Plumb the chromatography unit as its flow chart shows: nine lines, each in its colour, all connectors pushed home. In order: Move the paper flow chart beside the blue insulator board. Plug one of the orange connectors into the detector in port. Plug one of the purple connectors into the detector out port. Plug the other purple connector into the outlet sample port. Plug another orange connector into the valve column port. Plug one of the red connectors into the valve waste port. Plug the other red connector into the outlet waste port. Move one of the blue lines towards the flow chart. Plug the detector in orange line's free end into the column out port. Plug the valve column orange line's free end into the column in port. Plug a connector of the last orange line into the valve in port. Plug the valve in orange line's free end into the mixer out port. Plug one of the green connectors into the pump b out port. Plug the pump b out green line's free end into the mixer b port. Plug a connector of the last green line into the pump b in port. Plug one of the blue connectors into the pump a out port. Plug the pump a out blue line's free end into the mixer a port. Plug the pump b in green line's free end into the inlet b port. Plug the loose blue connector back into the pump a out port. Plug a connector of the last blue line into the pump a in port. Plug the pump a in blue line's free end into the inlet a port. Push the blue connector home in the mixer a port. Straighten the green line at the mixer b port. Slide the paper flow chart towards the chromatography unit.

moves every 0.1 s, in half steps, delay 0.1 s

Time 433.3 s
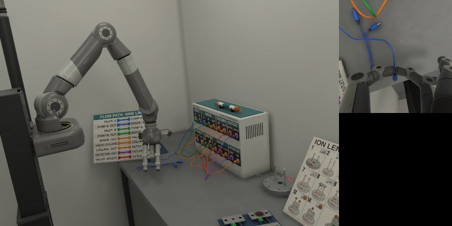C514 R464649620498600499500499400000t500486658i530612667m500508660r470612666e424491616

R513418517502424500500
R517420518502422500500
R521420520502422500500
R522422521500422500500
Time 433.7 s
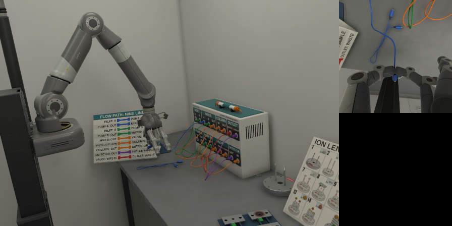C514 R465631624500600500556500417000t500486658i530612667m500508660r470612666e414480607

R524426523500420500500
R526428525500420502500
R528430524500420502500
R528432526500420502500
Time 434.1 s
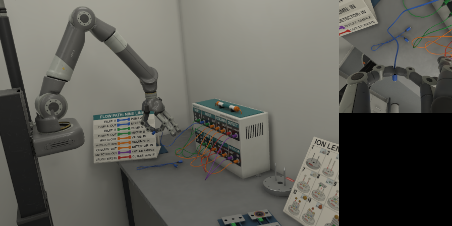C514 R471614629500600500594500465000t500486658i530612667m500508660r470612666e408474600

R527438530500418502500
R526448534500416502500
R523460537497414504500
R521472541495414505500
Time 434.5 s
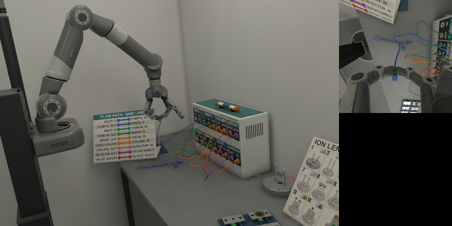C514 R477600635500600500596500527000t500486658i530612667m500508660r470612666e408473596

R519484549493414507500
R518496554491414506500
R517510558489416504500
R519522561487420502500
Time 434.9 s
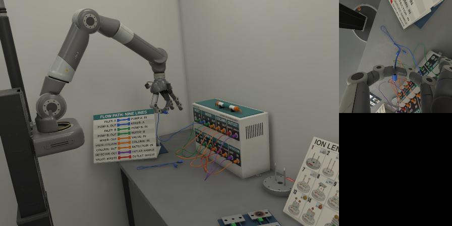C514 R481596646497600493558507581000t500486658i530612667m500508660r470612666e414477600

R522536563485426501500
R527548568484434499500
R531562571482444497500
R533574572481452494500
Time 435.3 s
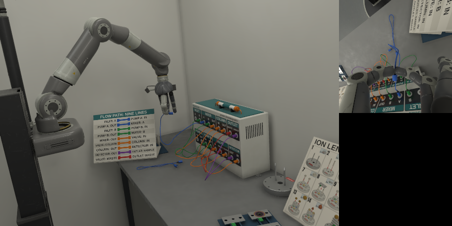C514 R486604659503598482505518598000t500486658i530612667m500508660r470612666e423488611

R536586568481460492500
R539594563482466490500
R537594550483470491500
R533588539485476491500
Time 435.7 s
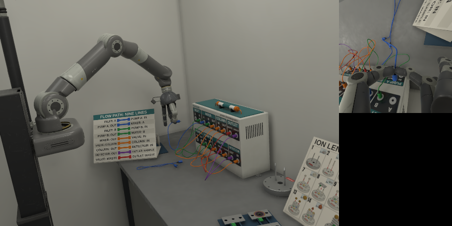C514 R494622674514594469475533591000t500486658i530612667m500508660r470612666e430507629

R527576528489482492500
R523562519491488492500
R517542509495492495500
R509526504497496495500
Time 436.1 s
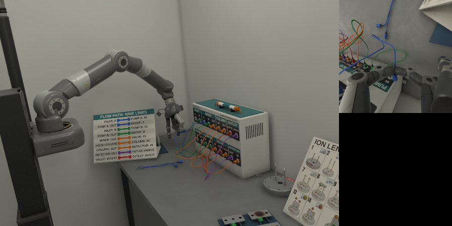C514 R501639681523590463464544582000t500486658i530612667m500508660r470612666e432526641

R504510501
hold
hold
hold
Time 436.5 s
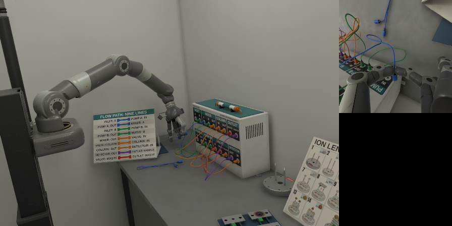C514 R502642682526589461463546581000t500486658i530612667m500508660r470612666e432529643

hold
R500500500
R502500500
R504502499
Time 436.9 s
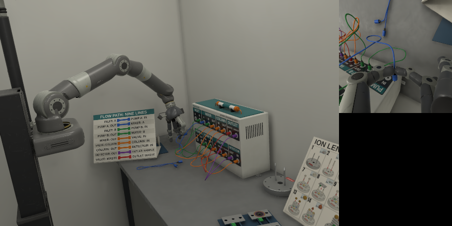C514 R502642682526589462463546581000t500486658i530612667m500508660r470612666e432529642

R509502496498498502500
R516504491496498501500
R521508488494498499500
R526512481494498499500
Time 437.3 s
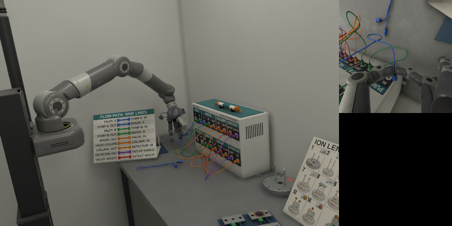C514 R504643681525588460462547580000t500486658i530612667m500508660r470612666e433531643

R527512475494498499500
R528514469494498499500
R525514464496498499500
R524516460498498500500
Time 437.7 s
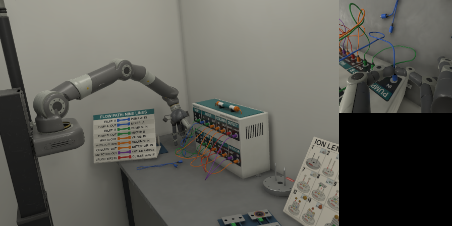C514 R510646675526586457461551577000t500486658i530612667m500508660r470612666e435536642

R520516459
R517516463498500498500
R514514468
R511512474500500500500
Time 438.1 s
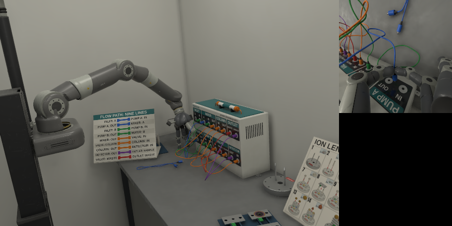C514 R515649667527585456461552576000t500486658i530612667m500508660r470612666e437536639

R510510480
R505506487
R501504494
R500500498
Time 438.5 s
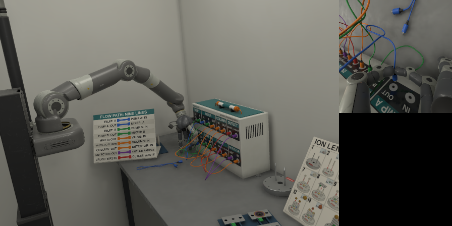C514 R517652662527585456461552576000t500486658i530612667m500508660r470612666e439536637

hold
hold
hold
R500498500
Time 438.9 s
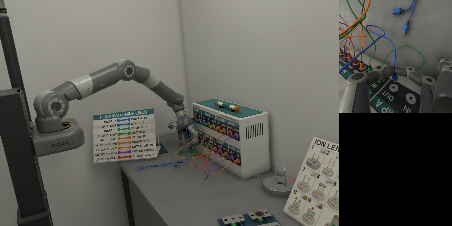C514 R517652662527585456461552576000t500486658i530612667m500508660r470612666e439536637

R500496500500498498500
R500494502501496496500
R498492502503496496500
R498494502503498496500
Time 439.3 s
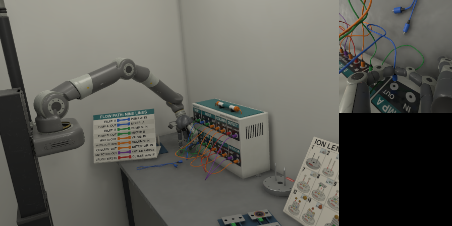C514 R517651662530585457461552576000t500486658i530612667m500508660r470612666e439534637

R498496500e499490494
Re503496493
hold
R500500498
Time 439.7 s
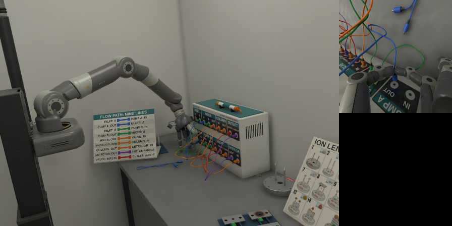C514 R517650662531585458461552576000t500486658i530612667m500508660r470612666e439532636

hold
R500498500
R504496503
R507494505
R509496504
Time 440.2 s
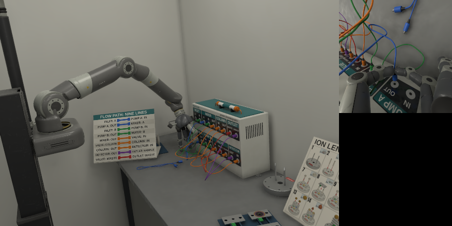C514 R517650663531585458461552576000t500486658i530612667m500508660r470612666e439532636

R510500502
R510502502
R510504502
R506504501
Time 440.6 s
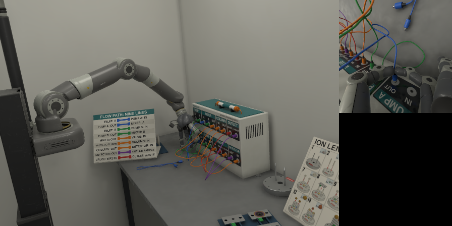C514 R519649663531585458461552576000t500486658i530612667m500508660r470612666e439534636

R506502501500498498500
R504500503503494496500
R499500504503492494500
R499498506503490493500
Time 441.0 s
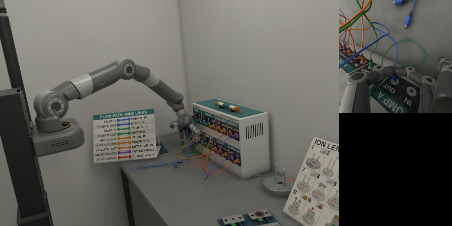C514 R520650664534585459460552575000t500486658i530612667m500508660r470612666e439534636

R499500506503490493500
R499498504503494496500
hold
hold
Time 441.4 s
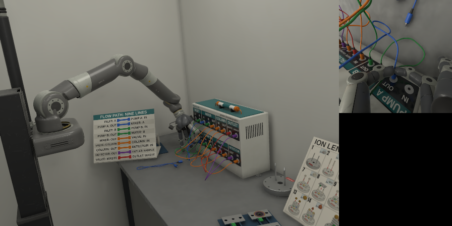C514 R520650665539584463458552574000t500486658i530612667m500508660r470612666e438530636

R502502502t500504498m500493497r500499501
R503502505500498500500t500505497i500501500m500493496r500500501
R509502506500496502500i500501499m500492495r500501500
R513500507500496502500t500506497i500501499m500491495r500501499
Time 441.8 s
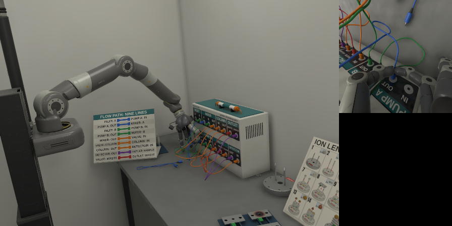C514 R520650665539584463457552574000t500486658i530613667m500507660r470613667e438530636

R515500507500496502500r500502498
R519500508t500507496m500490494r500501499
R519500508
R518498510t500508495m500489493r500499501
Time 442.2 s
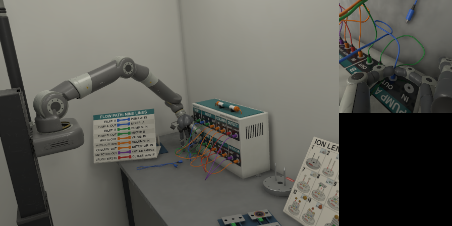C514 R522651666538585464455552573000t500486658i530613666m500507660r470614666e439532636

R518498510i500499501m500488493r500498501
R518498510
Rt500509495i500498501m500486492r500498501
hold
Rt500510494i500498501m500485491r500499501
hold
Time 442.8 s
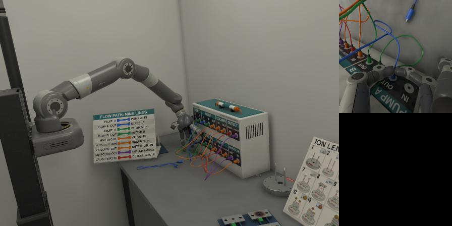C514 R522651666538585463456552573000t500486658i530611667m500507660r470611667e439533636

Rt500511493i500498501m500484490r500498502
R509498504
R502498500t500512493i500499501m500483489r500498501
R500500500t500508495i500504498m500489493r500502498
Rt500501498i500509494m500500498r500510492
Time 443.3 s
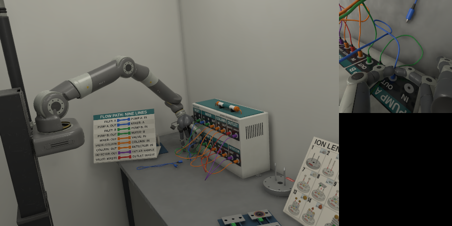C514 R522650666539585464455552573000t500486658i530609668m500507660r470609669e439532636

Rt500495499i500513490m500509500r500515489
Rt500495500i500512491m500510501
Rt500494500m500509501r500507495
Rm500504501
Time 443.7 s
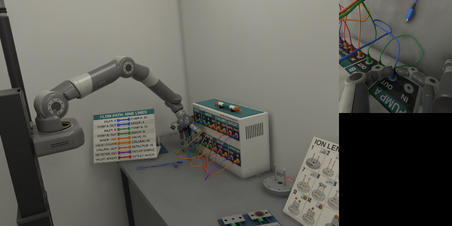C514 R522651666539585464455552573009t500483657i530623658m500515660r470624658e439532636

Rt500496501m500501500
R500498498t500494500m500503500
R496494501
R489486504t500495500
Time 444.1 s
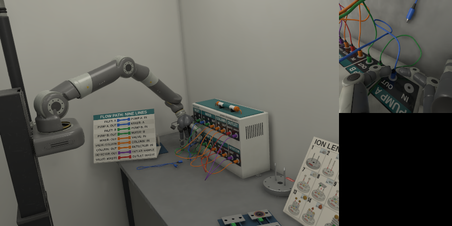C514 R522650666539585464455552573018t500477658i530625657m500519660r470624658e439532636

R478474506
R470462506502500502500
R460446505504500503500t500500501
R453432501504500503500
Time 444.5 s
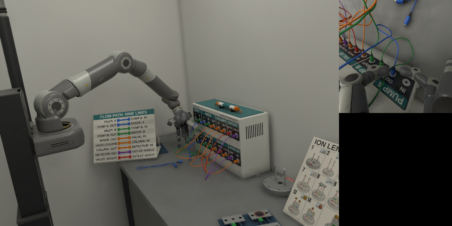C514 R517644667538585465454551573023t500474657i530625657m500520660r470624658e436526636

R447424498506500503500t500501501
R445420491505502505500t500502500
R447422480507502507500t500503500
R449430470508500510500
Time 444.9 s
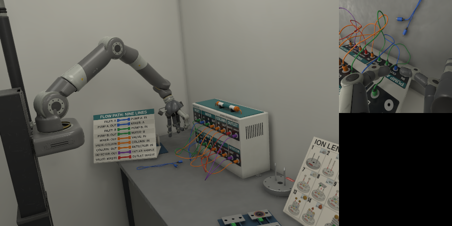C514 R505627666536588469453546575022t500475658i530625657m500520660r470624658e429508631

R447444459508500512500
R444462452510498512500
R439482449511496514500
R433498444511494516500
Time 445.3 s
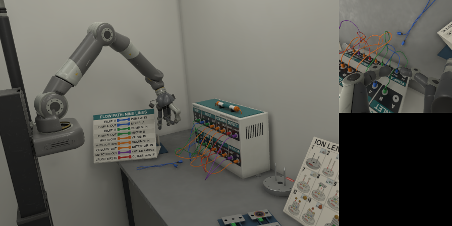C514 R493616657530592476449537578020t500477658i530625657m500520660r470624658e423491618

R429518446513492517500
R428534451513492517500
R431544458513490519500
R433552467513488519500
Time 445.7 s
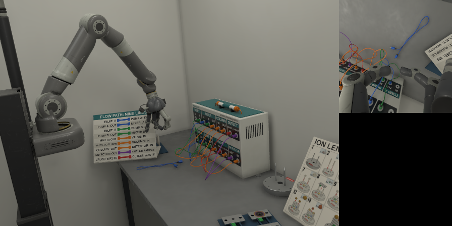C514 R477621646520597487440523577020t500477658i530625657m500520660r470624658e419482606

R434562475513488519500
R436570484511488518500
R440574493511488516500
R445578498509488516500
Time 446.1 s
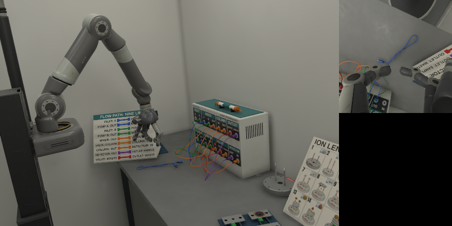C514 R462635642508600497431508572020t500477658i530625657m500520660r470624658e423483600

R451576501508490514500
R458570504508492514500
R468560508506494509500
R476548508505496507500
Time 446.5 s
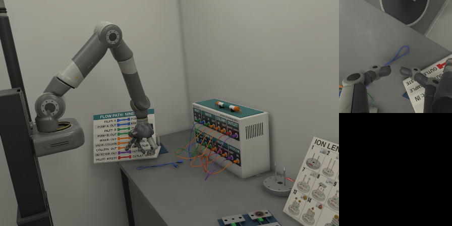C514 R452652642498600503426496567020t500477658i530625657m500520660r470624658e434493601

R483532505
R491518502
hold
R500502500
